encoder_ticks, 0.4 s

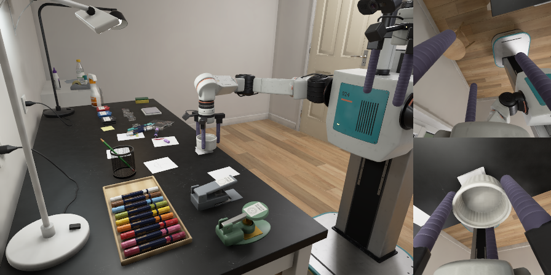R joints 83 64 104 102 47 121 -24, 589 -349 44, 0 0 -100, 34 -94 0, 88. L joints 170 45 36 97 2 -126 75, 484 314 374, 0 0 -100, 0 -100 0, 116. Torso joints 544. Camera 1068 628 488, -41 -84 -36, -90 44 0
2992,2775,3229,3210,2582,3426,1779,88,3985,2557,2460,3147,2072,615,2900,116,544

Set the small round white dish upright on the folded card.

2968,2780,3226,3212,2588,3392,1794,81,3984,2554,2461,3144,2074,614,2899,116,543
